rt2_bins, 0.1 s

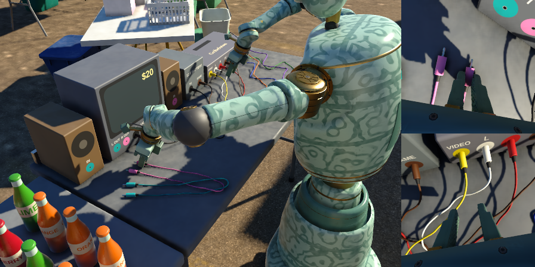R 567 -223 79, 38 0 -93, 1 -100 0, 32. L 565 398 15, 36 9 -93, 28 -96 2, 12. Base. Camera -137 1057 804, 46 -67 -59, -84 -54 -4

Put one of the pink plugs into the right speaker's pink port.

0 128 128 128 128 128 128 182 128 128 128 128 128 128 254 128 128 128
